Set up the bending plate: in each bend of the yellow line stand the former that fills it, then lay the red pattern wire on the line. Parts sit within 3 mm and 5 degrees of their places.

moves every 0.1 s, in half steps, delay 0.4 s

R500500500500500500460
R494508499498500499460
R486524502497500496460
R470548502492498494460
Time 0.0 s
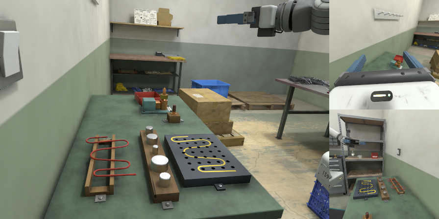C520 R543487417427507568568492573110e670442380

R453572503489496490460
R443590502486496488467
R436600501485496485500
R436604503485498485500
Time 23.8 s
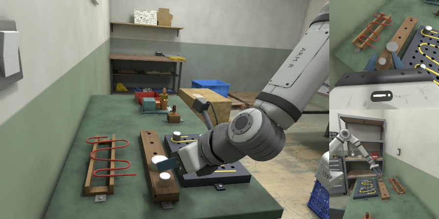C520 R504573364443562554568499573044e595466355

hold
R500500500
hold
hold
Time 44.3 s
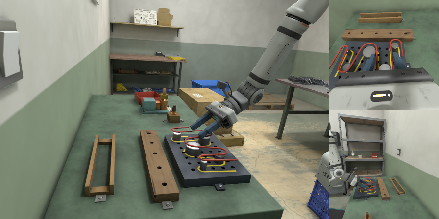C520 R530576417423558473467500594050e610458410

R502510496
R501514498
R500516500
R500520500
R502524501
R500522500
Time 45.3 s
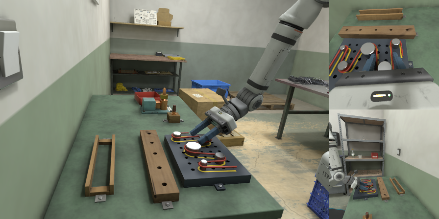C520 R530582416422557473467500594050e606462413

R500500500
hold
hold
R500500500500500500510
R500500500500500500506
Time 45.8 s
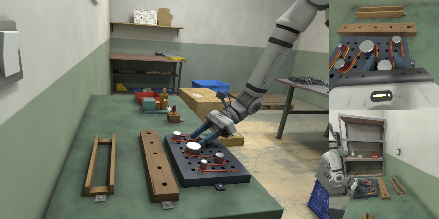C520 R530584416422557473467500594050e604463414

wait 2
R500492500
R500478500
R502462501
R502448501
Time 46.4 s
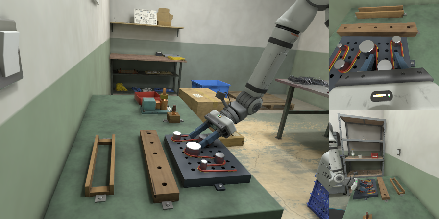C520 R530584416422557473467500594059e604463414

R500434500500500500530
R500420500
R501416498
R500426500
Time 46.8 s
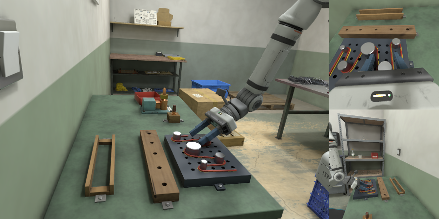C520 R530580416422557473467500594056e607461412

R500446500
R499464502
R500478500
hold
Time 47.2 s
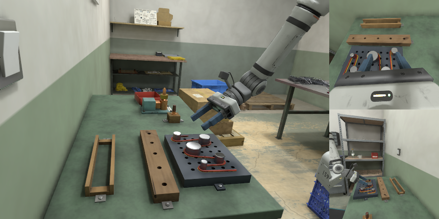C520 R530565416423557473467500594071e618453405

hold
hold
hold
hold
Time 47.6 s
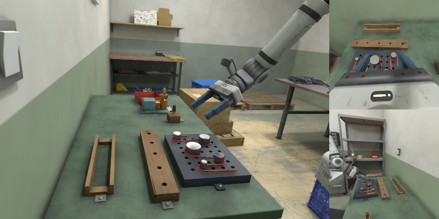C520 R530557416423557473467500594086e624449401

hold
hold
hold
hold
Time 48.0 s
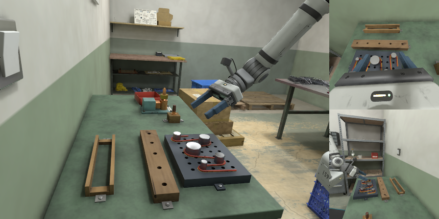C520 R530556416423557473467500594086e624449401

hold
hold
hold
hold
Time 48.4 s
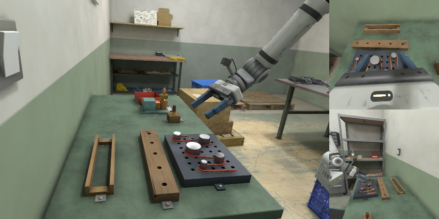C520 R530556416423557473467500594086e624449401

done
